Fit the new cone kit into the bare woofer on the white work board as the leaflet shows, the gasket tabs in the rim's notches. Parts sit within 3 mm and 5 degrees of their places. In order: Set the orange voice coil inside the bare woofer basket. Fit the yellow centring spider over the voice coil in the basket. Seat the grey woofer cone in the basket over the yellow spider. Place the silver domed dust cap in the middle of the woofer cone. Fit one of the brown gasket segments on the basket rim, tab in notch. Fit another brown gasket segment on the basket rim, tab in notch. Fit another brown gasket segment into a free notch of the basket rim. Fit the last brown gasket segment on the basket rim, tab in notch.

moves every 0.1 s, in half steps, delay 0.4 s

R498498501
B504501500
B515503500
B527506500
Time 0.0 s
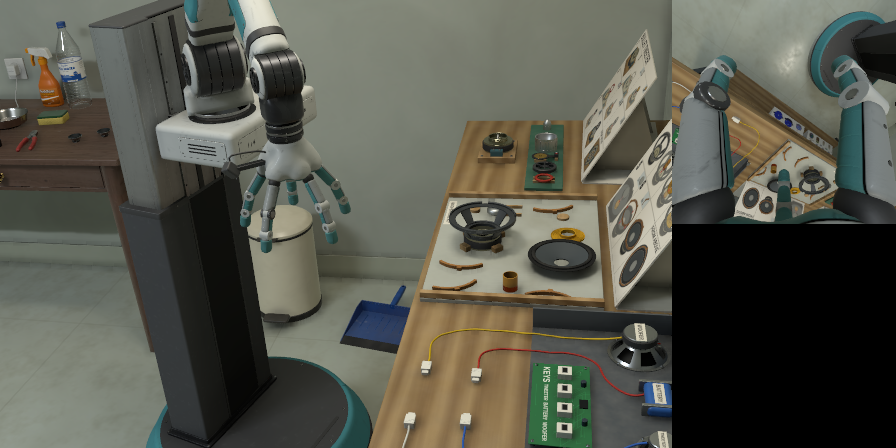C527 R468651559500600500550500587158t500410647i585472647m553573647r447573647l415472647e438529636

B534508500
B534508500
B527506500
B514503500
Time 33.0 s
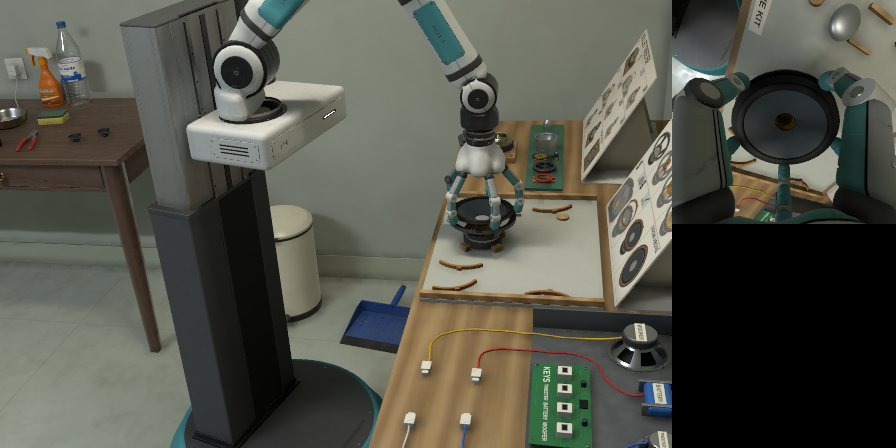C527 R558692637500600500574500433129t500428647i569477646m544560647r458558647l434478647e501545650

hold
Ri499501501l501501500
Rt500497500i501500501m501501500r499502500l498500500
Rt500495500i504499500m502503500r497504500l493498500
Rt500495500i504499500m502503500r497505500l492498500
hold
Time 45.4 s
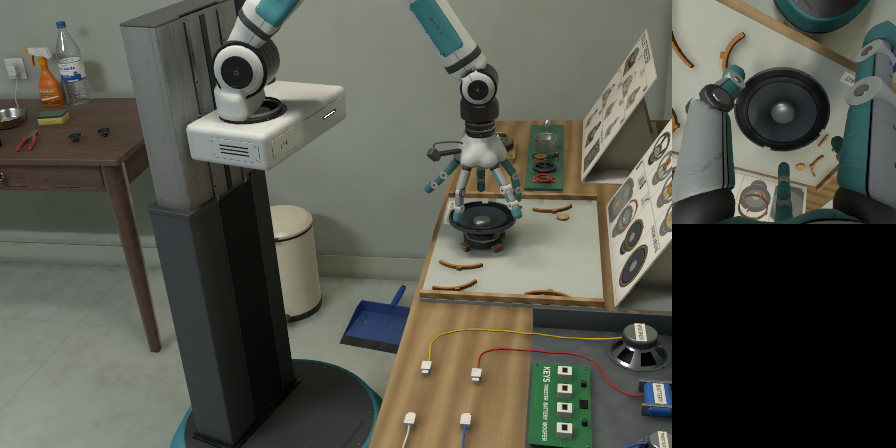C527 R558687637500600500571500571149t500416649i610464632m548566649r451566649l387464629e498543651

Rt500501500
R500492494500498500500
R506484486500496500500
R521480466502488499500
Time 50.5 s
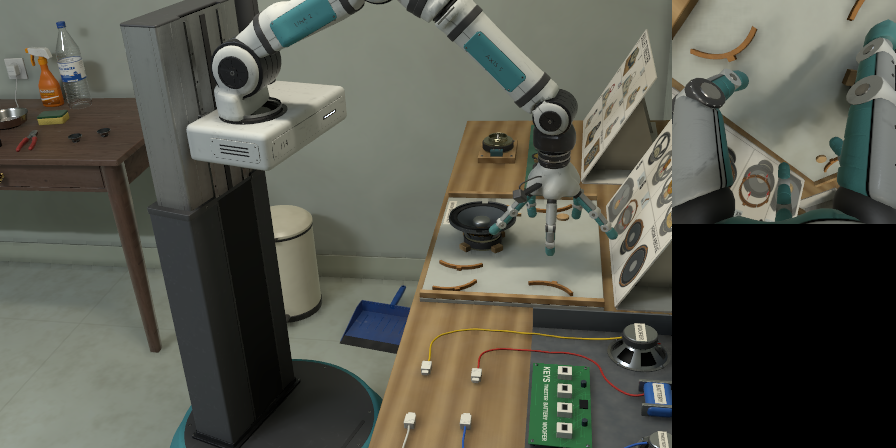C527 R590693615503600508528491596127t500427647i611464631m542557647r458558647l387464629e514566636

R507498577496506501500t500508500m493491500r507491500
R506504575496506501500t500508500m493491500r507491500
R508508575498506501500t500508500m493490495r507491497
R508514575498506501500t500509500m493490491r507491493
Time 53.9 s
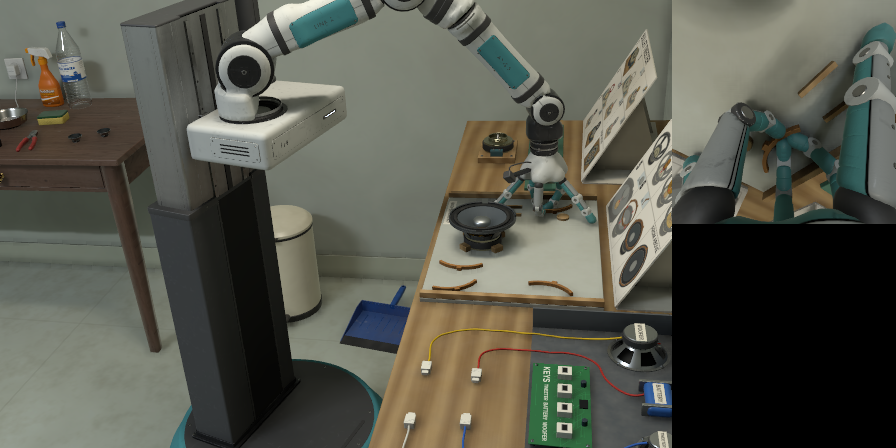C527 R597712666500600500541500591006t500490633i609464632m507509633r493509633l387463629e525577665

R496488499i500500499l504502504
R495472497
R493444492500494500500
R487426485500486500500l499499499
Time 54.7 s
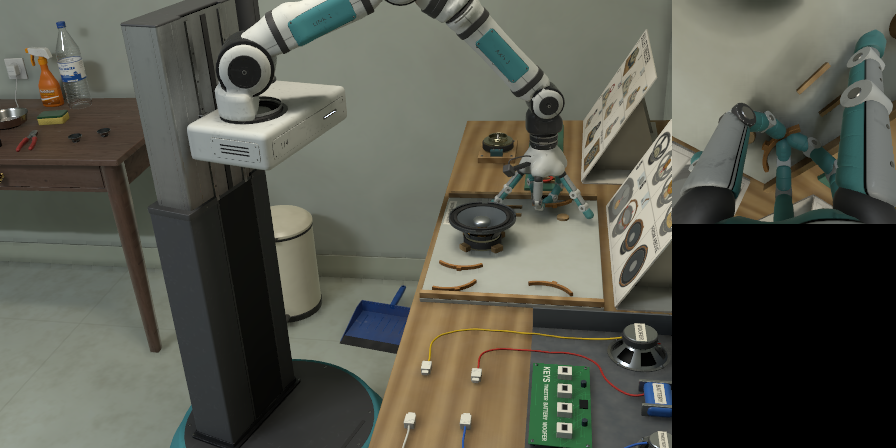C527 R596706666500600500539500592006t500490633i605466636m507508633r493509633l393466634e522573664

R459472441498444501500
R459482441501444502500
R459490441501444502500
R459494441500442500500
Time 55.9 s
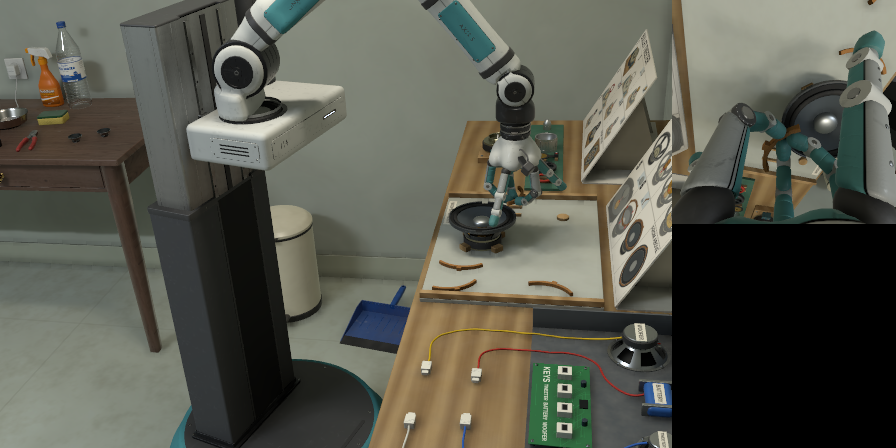C527 R574689632500600500434500575006t500490633i605466636m507508633r493509633l391464633e506551648

hold
R498500501
hold
hold
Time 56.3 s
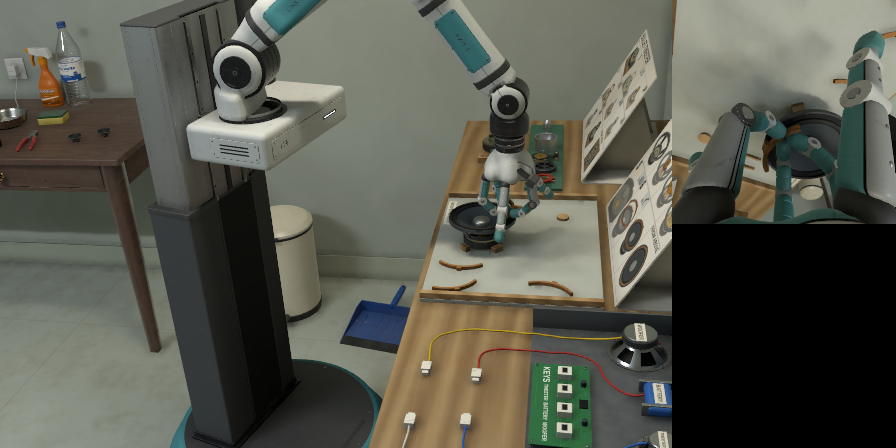C527 R571693627500600500422500562006t500490633i605466636m507508633r493509633l391464633e507553645

hold
R498504499
R498508499
R498508499
R498506501
hold
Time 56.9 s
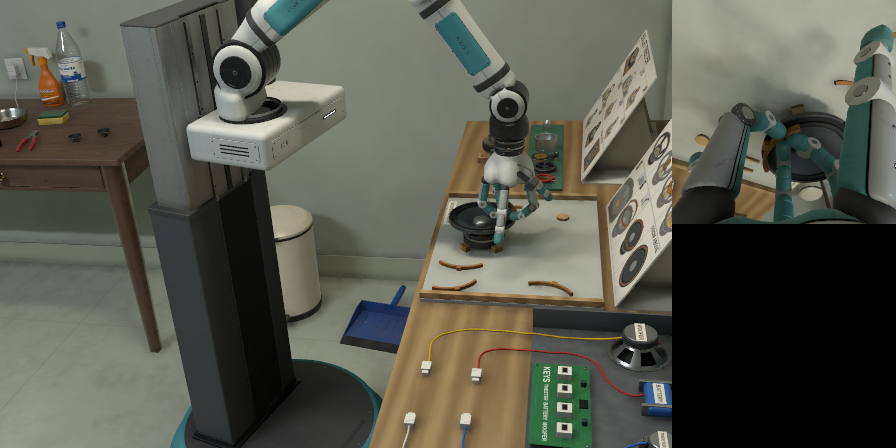C527 R571694627500600500422500562006t500490633i608465633m507508633r493509633l391464633e507553645

hold
hold
Rt500501499m499500499
Rt500499500m500499500r500499500
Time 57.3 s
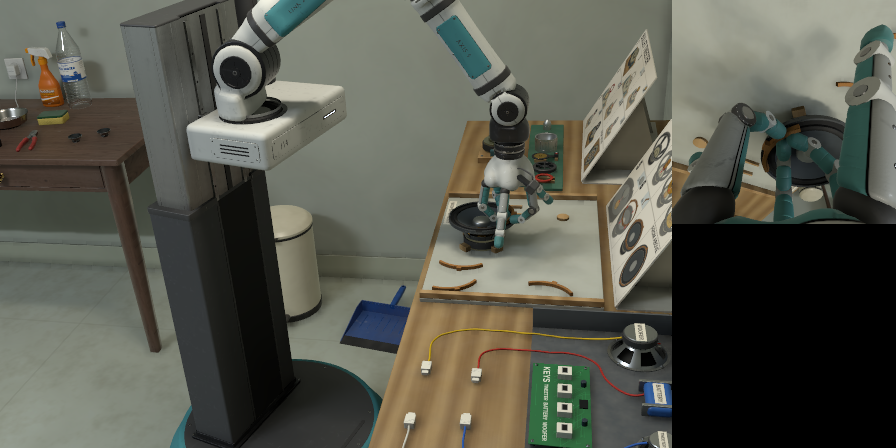C527 R571696627500600500422500562006t500490633i608465633m507508633r493509633l391464633e508554645

Rm500501500r500501500
Rt500499500m501501500r499501500
Rt500499500r499502500
Rm501502500
Rt500495500i501500499m503504500r497504500
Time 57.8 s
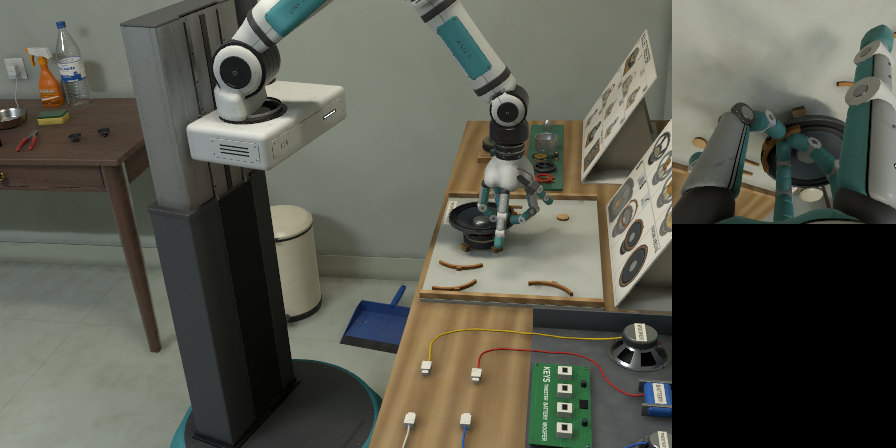C527 R571696627500600500422500562007t500489633i608465633m507509633r493509633l391464633e508554645

Rt500494500i502499498m503505500r497505500l498499498
Ri503499497l497499497
Rr499502500l497499497
Rl496499496
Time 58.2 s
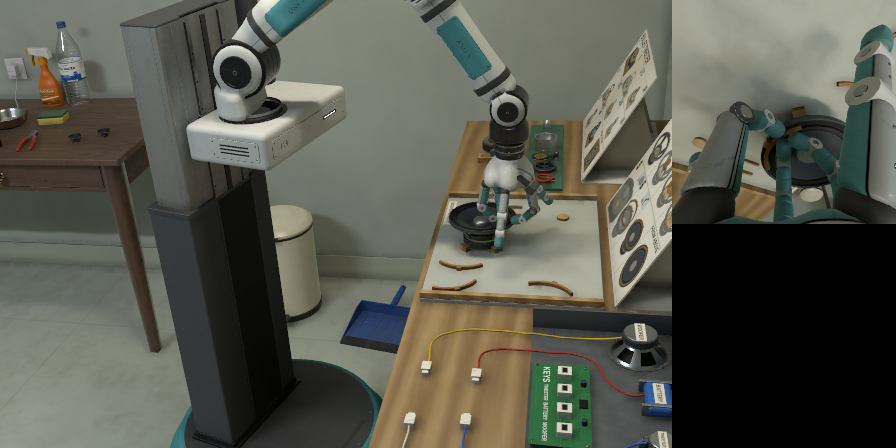C527 R571696627500600500422500562010t500487633i608465633m508510633r492510633l391464633e508554645

Ri504499496
R495492497499502498500
R494480493i503499498l497499498
R480474477500504500500
R460480449500510500500i504499496l497499497
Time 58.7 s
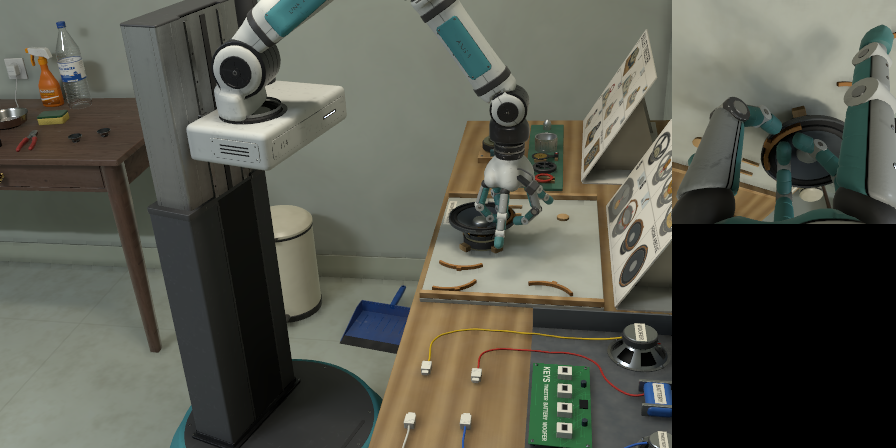C527 R571696627500600500422500562020t500482633i608465633m511515633r489515633l391464632e508554645

R445492427500514500500i503499497
R437506417500516500500
R437522415500518500500
R437534417500518500500
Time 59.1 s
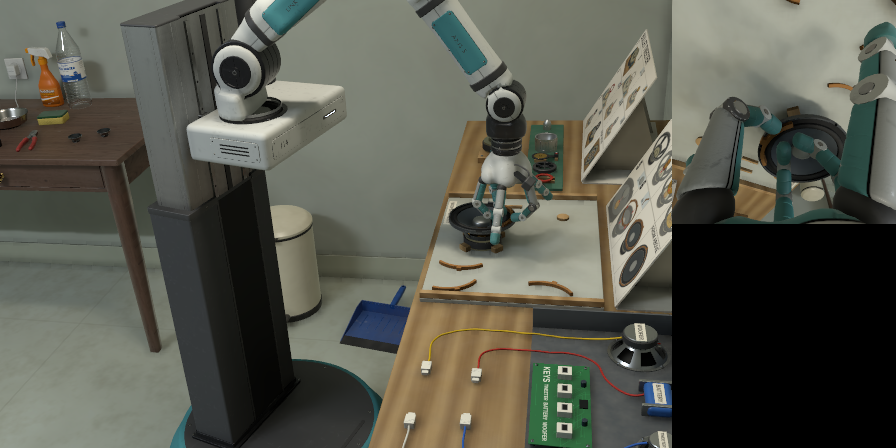C527 R568692624500600500424500565021t500482633i610464632m511515633r489515633l389464631e506552644

R445540427500514500500
R456542444498510501500
R470540463498508501500
R483532480
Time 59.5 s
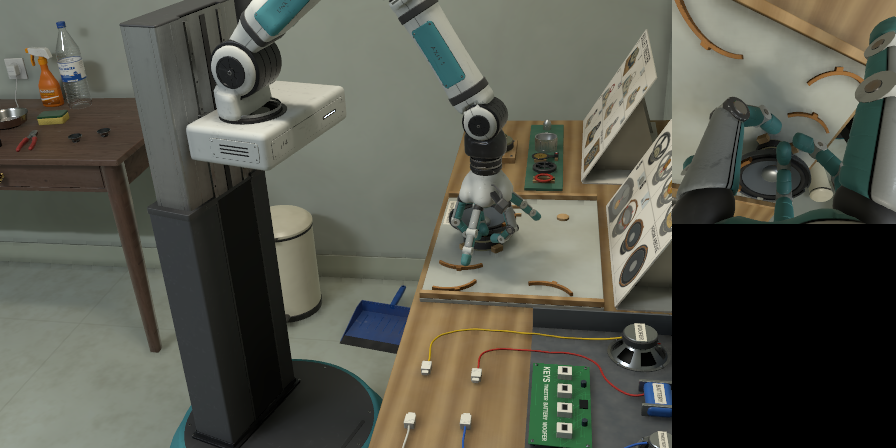C527 R555695606500600500433500574021t500482633i613464629m511515633r489515633l387463629e501550635

R491524490
R495518497
R498510501
hold
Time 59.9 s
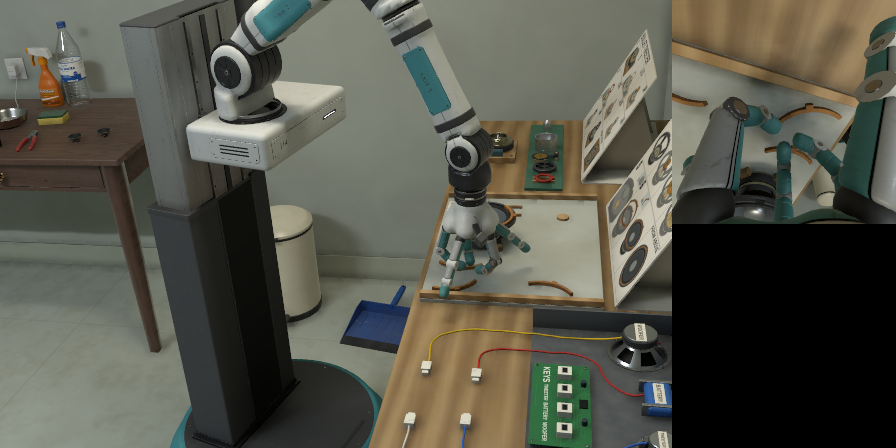C527 R546705595500600500438500579021t500482633i613464629m511515633r489515633l387463629e500555626

hold
hold
hold
hold
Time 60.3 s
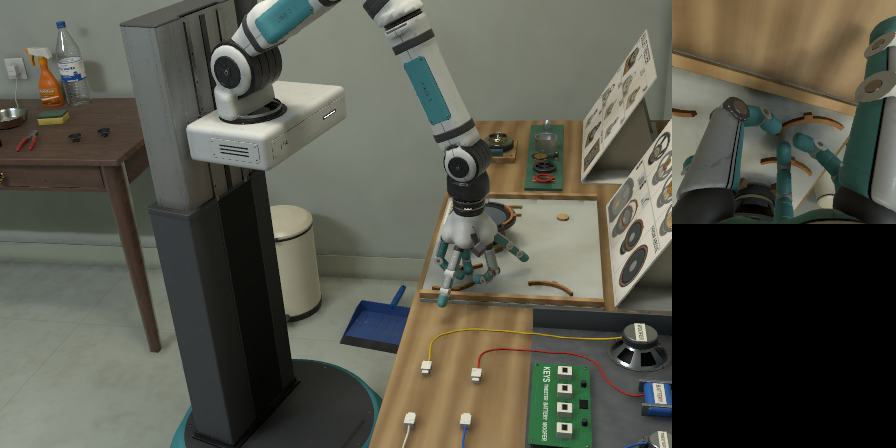C527 R546708594500600500438500579021t500482633i613464629m511515633r489515633l387463629e502558624

R498510499t500504500m497497500r502497500
R498520501t500505500m496496500r503496500
R498520501t500505500m497496500r503496500
R498514501t500505499m497495499r503495499
Rt500505499m497495499r503495499
Rt500505500m497496500r503496500
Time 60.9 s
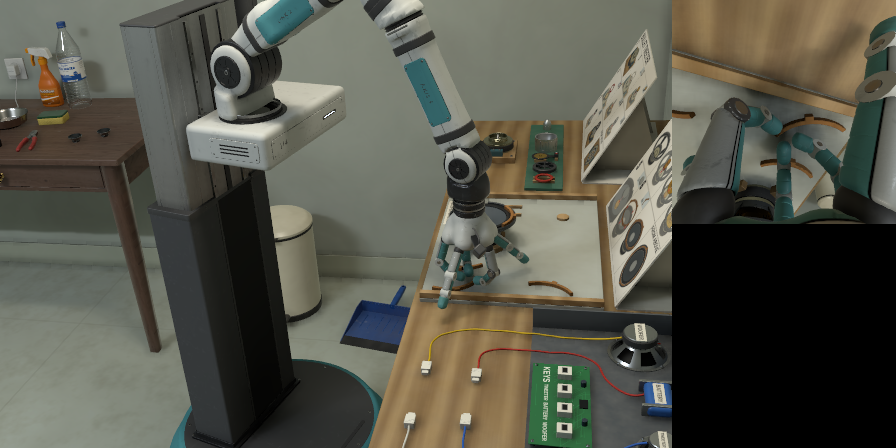C527 R546710594500600500438500579017t500484633i613464629m510513633r490513633l387463629e502559624

Rt500501499m499500499r501500499
R498502499i497501502m499499498r501500498l503501503
Ri495501504l504502504
R498498499m499499499
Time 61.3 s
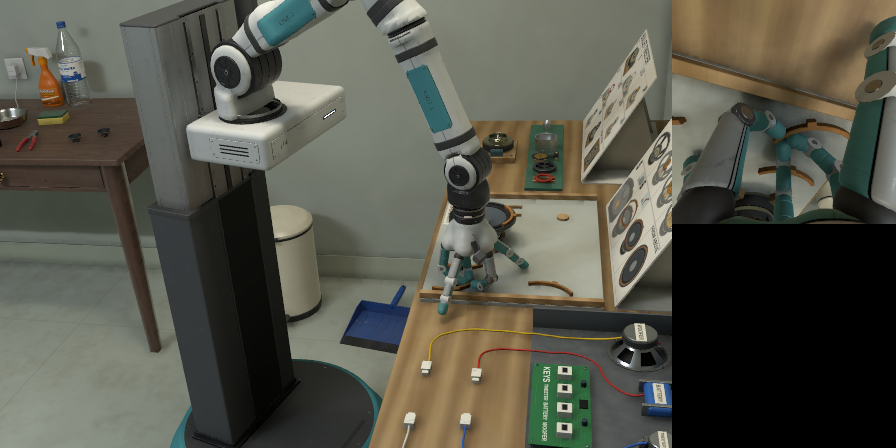C527 R546712595500600500438500579006t500489633i613464629m507509633r493509633l387463629e503561623

R498486501
R499472502500502500500i498501502l501500501
R497452511500516500500i498501502
R496440520500532500500i498501502
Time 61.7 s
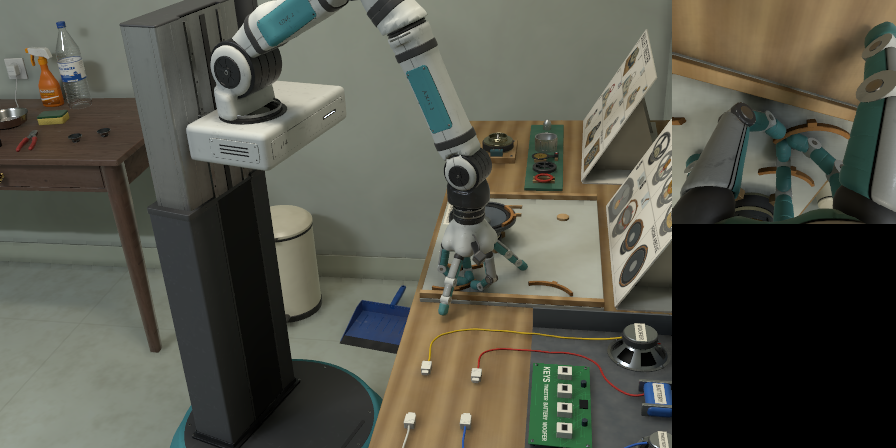C527 R546712594500600500438500579006t500489632i609465632m507509632r493509632l390464632e503561623

R495444531500546500500
R495456539502558499500
R496464543502564499500
R494470543500566500500
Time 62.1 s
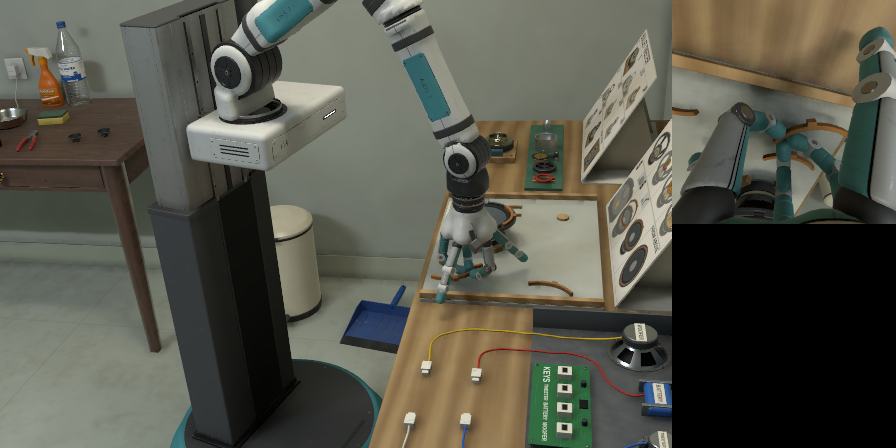C527 R546705596500600500445500584007t500489632i607465634m507509632r493509632l391465633e501557625

R494476543500568500500
R495480545500568500500
R495484545502568501500
R495486545502568499500
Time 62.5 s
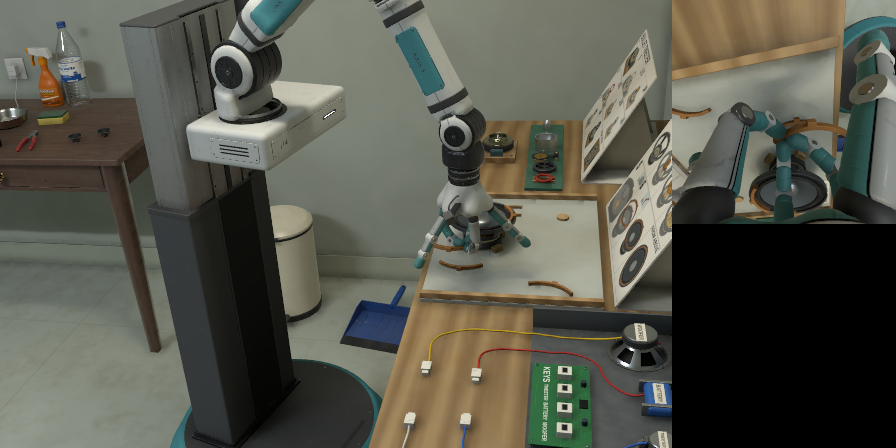C527 R545696605501600500486500599007t500489632i606466635m507509632r493509632l391465633e497548632

R495488545500568500500
R495490545500568500500
R494494543502568499500
R494496543502568499500
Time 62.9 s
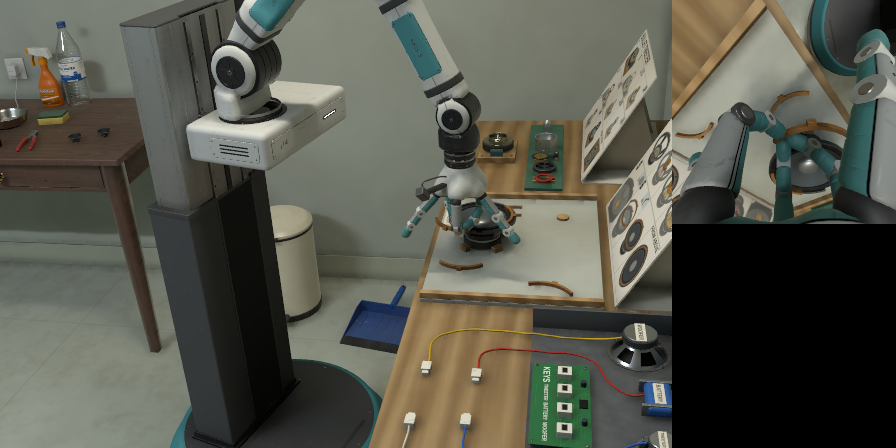C527 R545692615500600500537500593007t500489632i606466635m507509632r493509632l391465633e495544638

R495498539502562499500
R496502535500554500500
R495506526500542500500
R495510518502528499500
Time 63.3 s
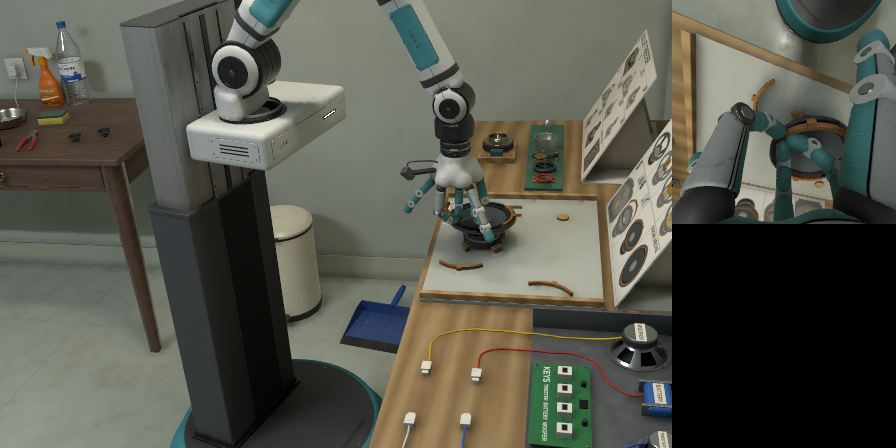C527 R544691625500600500578500562007t500489632i606466635m507509632r493509632l391465633e494541643

R497512509502514499500
R497512503
R498506499
R498500499500500500500
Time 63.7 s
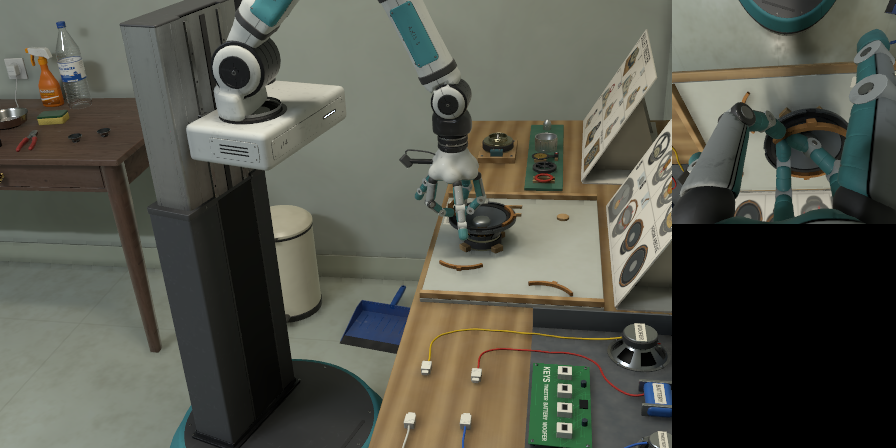C527 R544692632500600500596500530007t500489632i606466635m507509632r493509632l391465633e494541647

hold
hold
hold
R499504498
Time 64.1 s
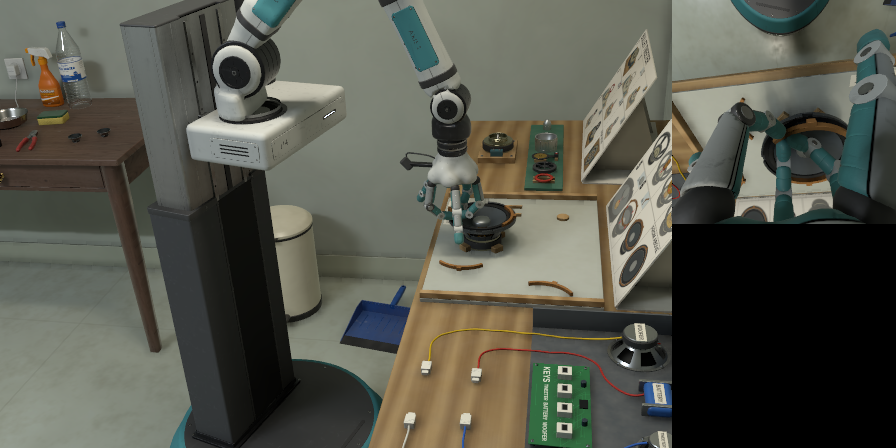C527 R543694633500600500597500526007t500489632i606466635m507509632r493509632l391465633e496542647

R499508498
R498508499
R498506499
hold
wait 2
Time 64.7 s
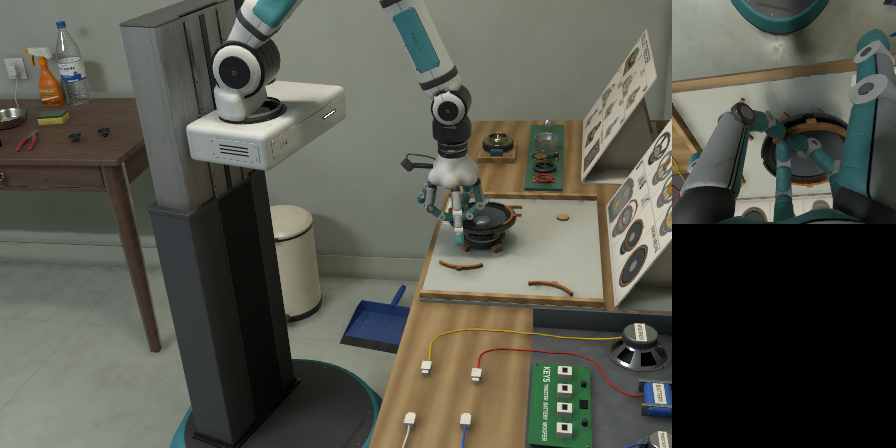C527 R544695633500600500597500526007t500489632i606466635m507509632r493509632l391465633e497543647

hold
Rt500501500m500499500r500499500
Rt500499500m500501500r500501500
Rm501501500r499501500
Rt500498500m501501500r499502500
Rt500498500m501502500
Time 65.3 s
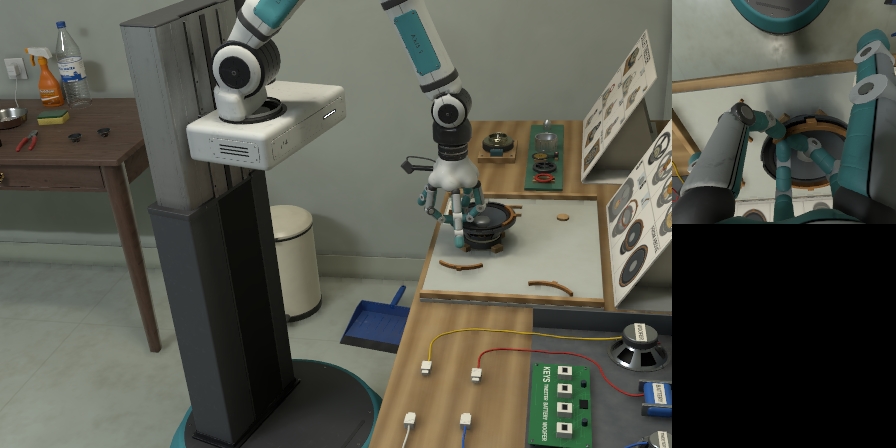C527 R544696632500600500597500526007t500489632i606466635m507509632r493509632l391465633e497543646

Rt500495500i501500499m503504500r497504500l499500499
Rt500495500i504499497m503505500l498499498
Rt500496500i505498496r498503500l497499497
Ri505498496m501502500
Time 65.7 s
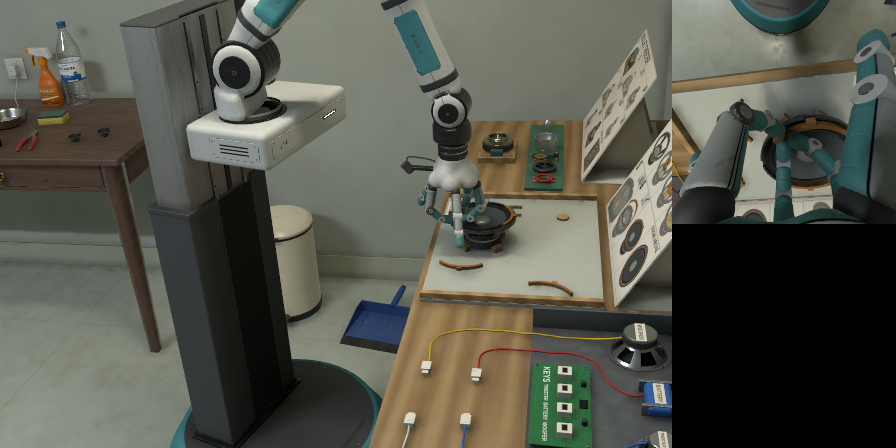C527 R544696632500600500597500526009t500488632i606466635m508510633r492510632l391465633e497543646

R497490497500498500500i503499497
R494476495500496500500l496499496
R490468482500484500500
R482468460500464500500i503499497
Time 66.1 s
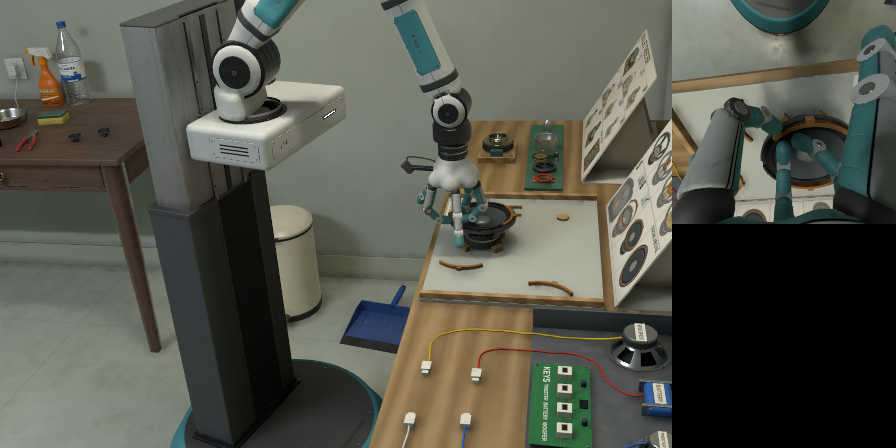C527 R544696632500600500597500526019t500483633i610465632m510514633r489514632l391465633e497543646

R476486442500452500500
R472516435500446500500
R476544442500452500500
R483564457500464500500
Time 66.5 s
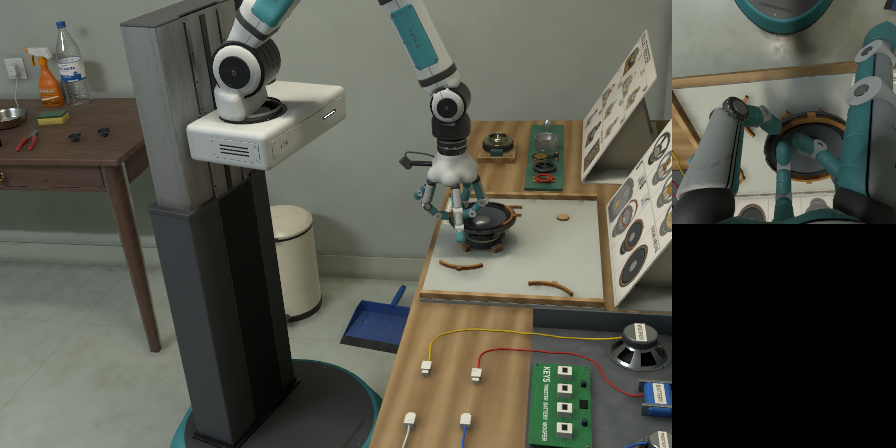C527 R543692631500600500595500531020t500482632i610464632m511515633r489514632l391465633e494541646

R488564474498478501500
R493550490498490499500
R497532497499496498500
R498522499
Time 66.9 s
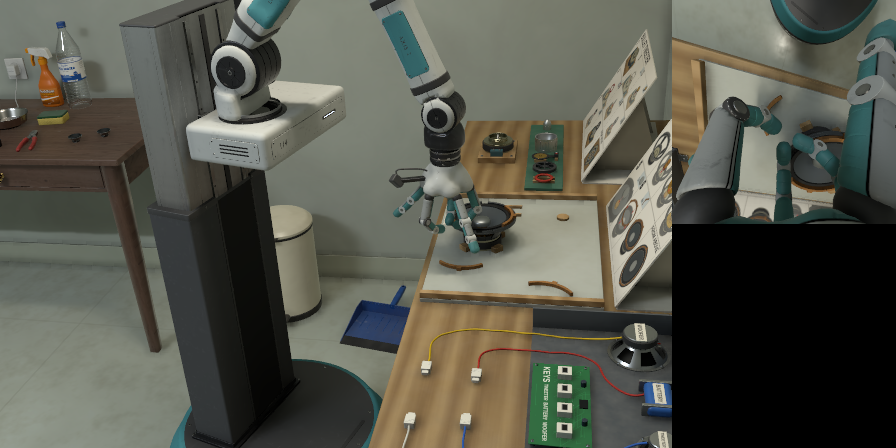C527 R538695618500600501577500564020t500482632i611464631m511515633r489514632l391465633e494543639

R498512499
R498504501
hold
hold
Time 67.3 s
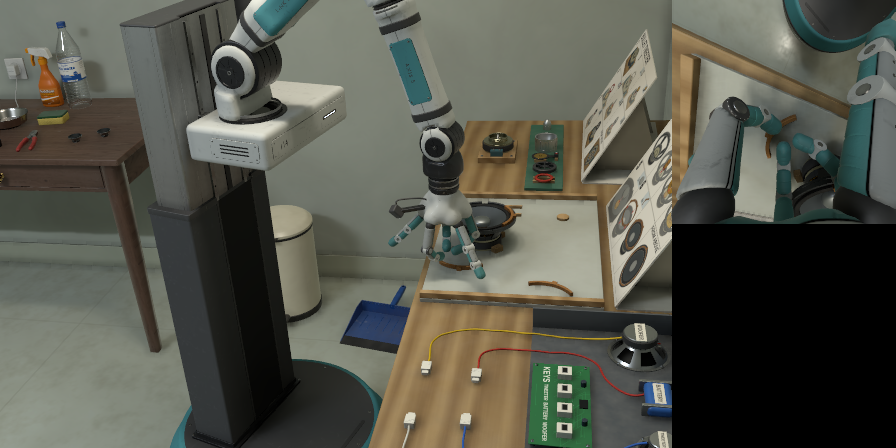C527 R537706615500600500570500572020t500482632i611464630m511515633r489514632l391465633e500550633

hold
R498498499
hold
hold
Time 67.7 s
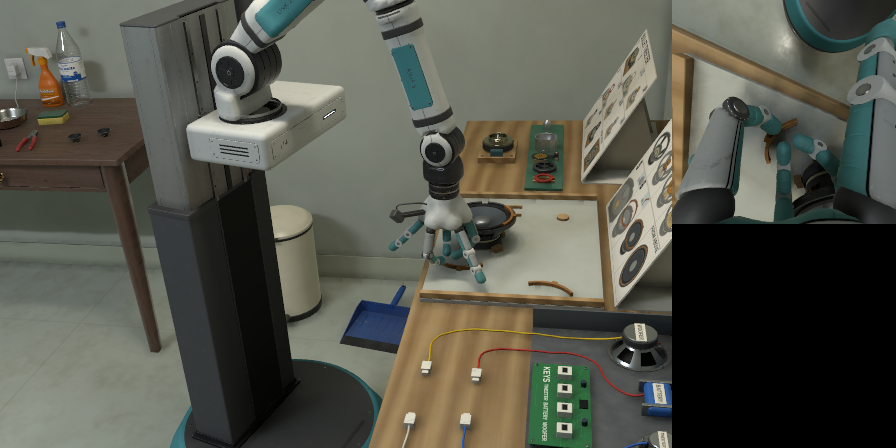C527 R537708615500600500570500572020t500482632i611464630m511515633r489514632l391465633e501552633

R498510501t500502500i501499499m499499500r501499500
R498520501t500505500m497496500r503496500
R498520499
R498512499t500505500i501500499m497496500r503496500
Rt500505500m497496500r503496500
R498500501t500505500m497496500r503496500
Rt500505500m497496500r503496500
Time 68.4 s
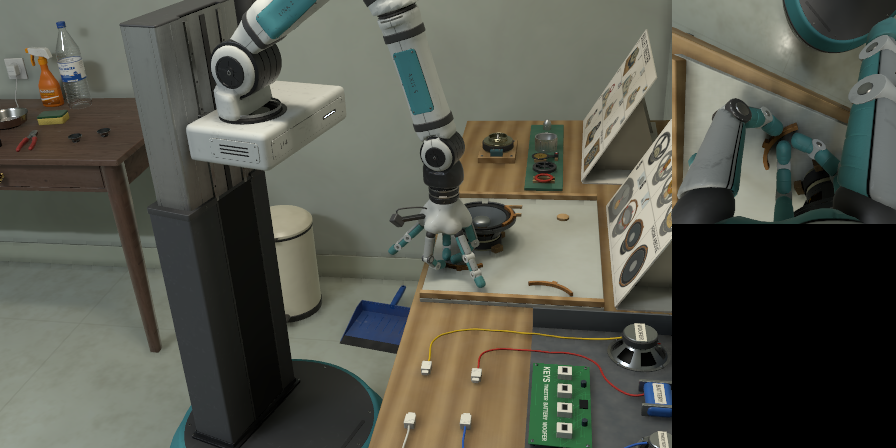C527 R537711615500600500570500572015t500485633i612463630m509513633r491512633l391465633e502553632

Rt500501499m499499499r501499499l497499497
Rt500501498i500501500m499499498r501499498l498499498
Ri499500501l499500499
R496490499i499500501
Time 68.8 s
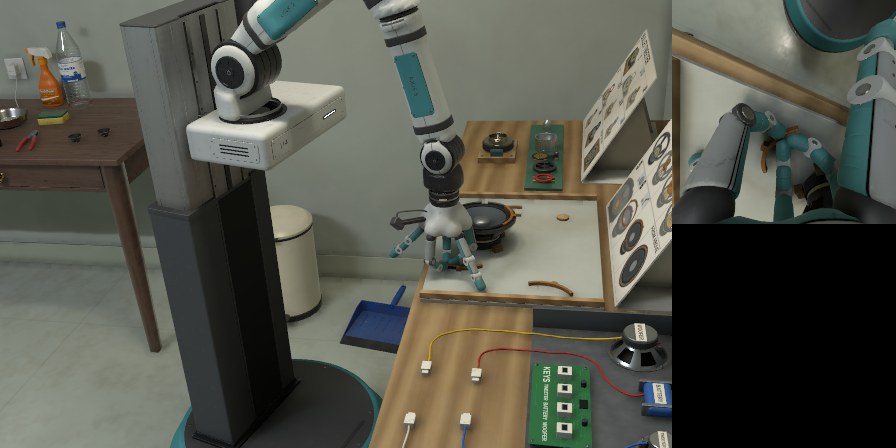C527 R537712615500600500570500572006t500490633i611464631m507509633r493509633l391465633e503555632

R496476499l500500499
R498452499
R502434501l498499498
R515424514500498500500
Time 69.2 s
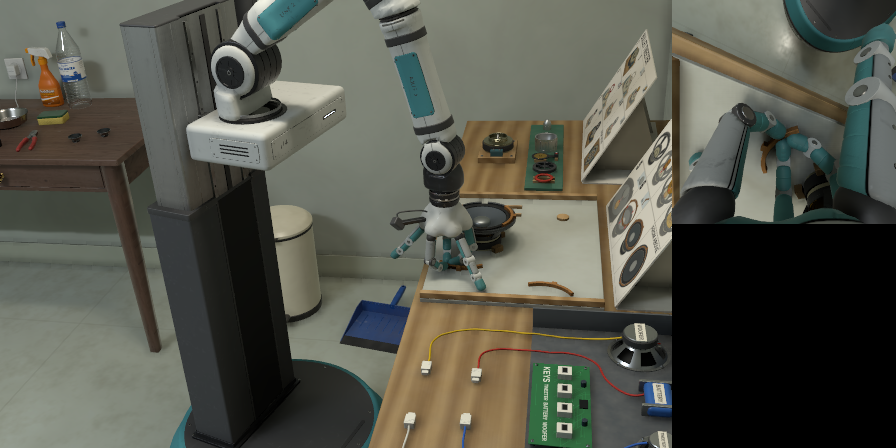C527 R537712615500600500570500572006t500490633i609465633m507509633r493509633l392465633e503555632

R531424528500494500500
R543442537500492500500
R543468537500492500500
R531494528501494502500
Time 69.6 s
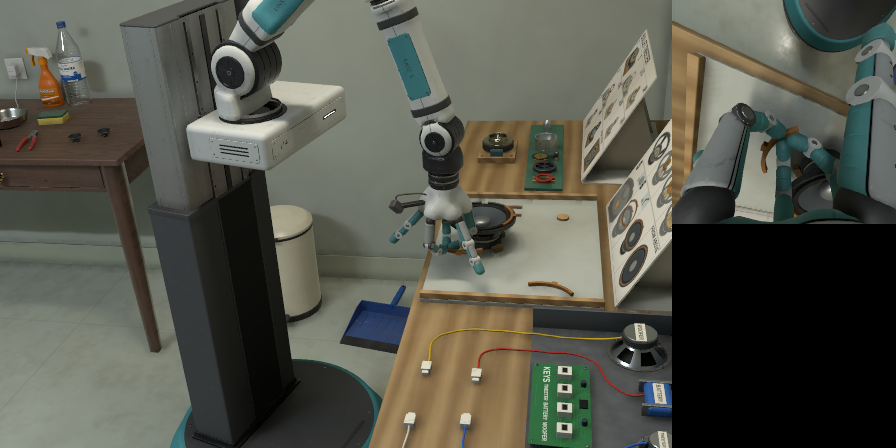C527 R537701615500600500570500572006t500490633i609464633m507509633r493509633l395466636e498548635

R520508517500496500500
R507514508
R501510502
R498506499502500499500
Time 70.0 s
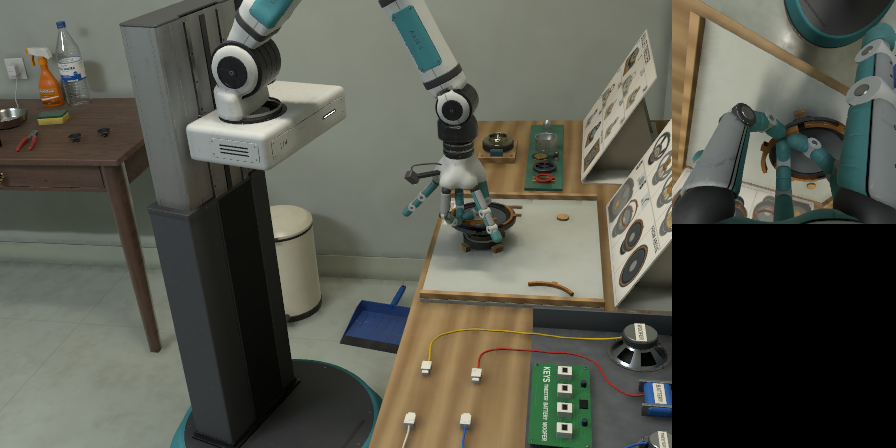C527 R546691623500600499565500576006t500490633i609464633m507509633r493509633l394466636e494542642

hold
hold
hold
hold
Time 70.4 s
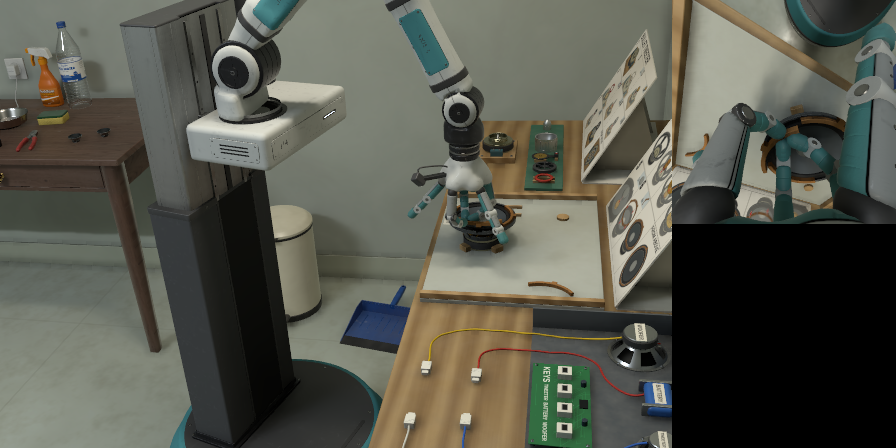C527 R548694624500600500564500576006t500490633i609464633m507509633r493509633l394466636e497544643

R498504501500496500500
R496510501500492500500
R498510499
R498506499
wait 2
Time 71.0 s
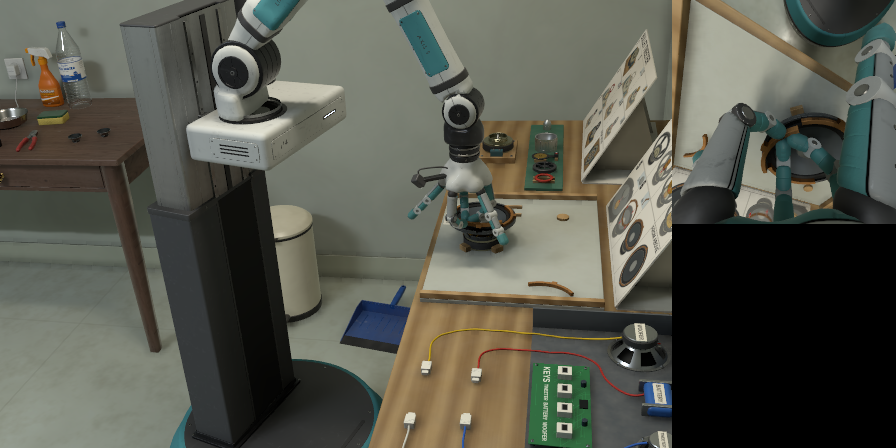C527 R548694624500600500564500577006t500490633i609464633m507509633r493509633l394466636e498545643

hold
Rt500501499m500499499r501500499l498499499
Rt500499500m500499500r500499500l499500500
Rm500501500r499500500
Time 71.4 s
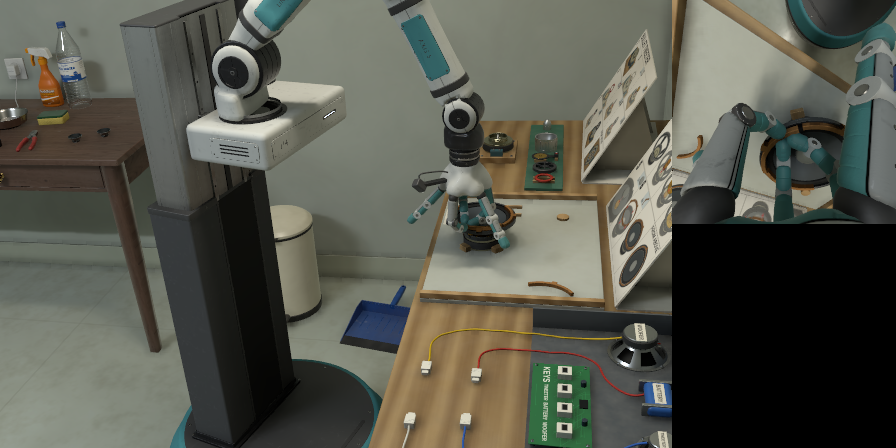C527 R548696625500600500562500579006t500490633i609464633m507509633r493509633l394466636e499546642

Rt500499500m500501500r499501500
Rt500499500m501502500
Rt500498500r499502500
Rt500495500m503504500r497504500
Rt500494500i502499498m503505500r497505500l496498496
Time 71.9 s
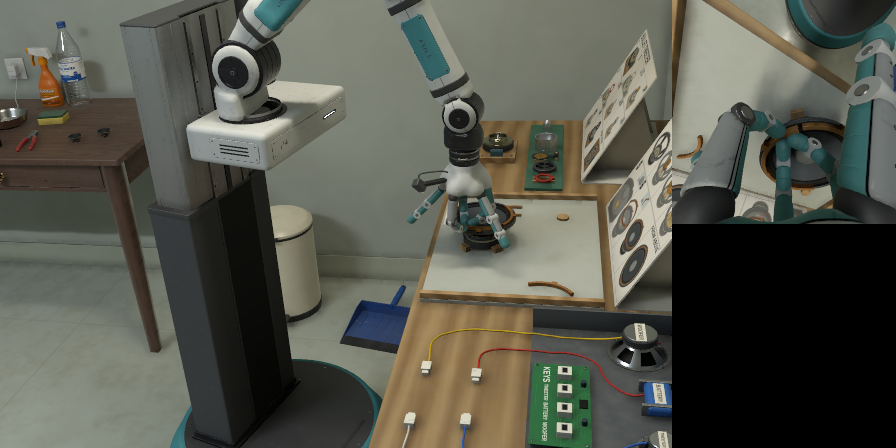C527 R548696625500600500562500579007t500489633i609464633m507509633r493509633l393466635e499546643

Ri503499497m503503500l495498496
Rl494498494
Ri503499497r500501500l493498494
Rl494498494
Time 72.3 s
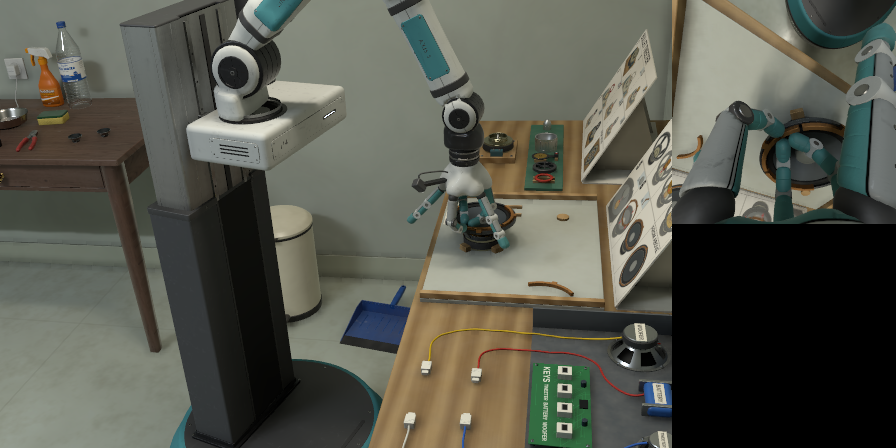C527 R548696625500600500562500579012t500486633i609464633m508512633r491511633l395466636e499546642

R501492496500498500500i504499497l496499496
R504478493500496500500l497499497
R520474475499492498500i502500498l498499498
R543480449500482500500
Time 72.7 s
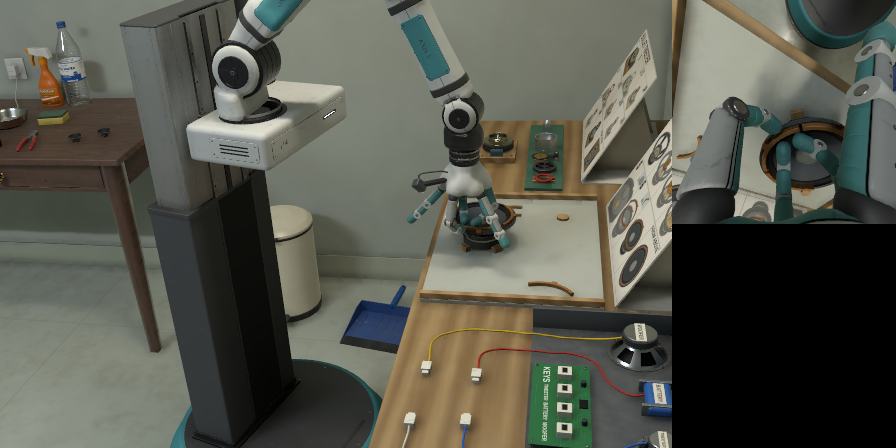C527 R548696625500600500562500579021t500482633i610464632m511515633r489515633l392465633e499546642

R560494430500476500500l496499496
R569506418500472500500
R571518418500472500500
R569528418499472498500
